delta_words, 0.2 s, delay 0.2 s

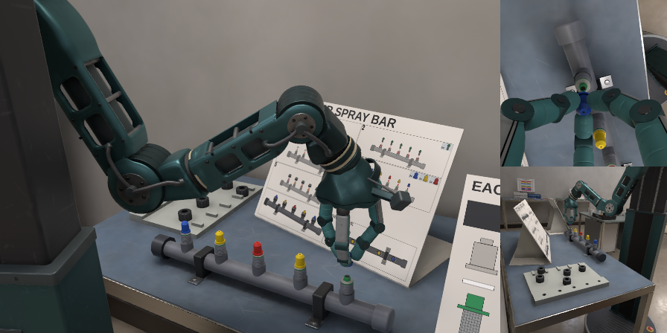R 127 424 681, -1 100 -1, -99 -1 -16, 10, tips 0 -13 152, 11 6 152, -12 7 152. Base. Camera 556, -2 37 93, 100 6 0

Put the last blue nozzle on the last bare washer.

R right 1 down 20 close 10t500507496i490494495m511493494 B500500500
